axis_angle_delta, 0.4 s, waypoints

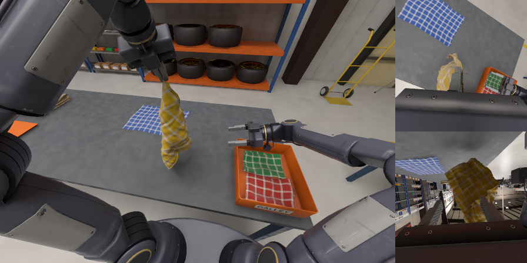R 469 -63 1044, 0 95 -31, -100 0 0, 77. L 416 180 1311, 50 0 -86, 33 -92 20, 3. Base. Head 10 45. Camera 52 14 1469, 70 12 -71, 17 -98 0

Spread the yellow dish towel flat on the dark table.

right position: 0.0 0.0 0.0
left position: -0.1 0.1 0.0; rotation: 0.49 0.07 -0.87 7.9; gripper: 0.0
base: 0.0 0.0 0.0
head: -0.1 0.0
